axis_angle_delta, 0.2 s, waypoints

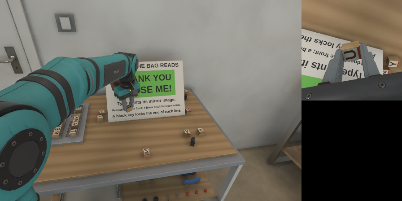R 739 -207 128, 6 -1 -100, -57 82 -5, 29. Camera 47 -225 631, 82 -11 -56, -9 -99 5

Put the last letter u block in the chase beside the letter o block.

position: 1.2 8.8 0.0; rotation: 0.03 -0.03 -1.00 5.8; gripper: 2.0
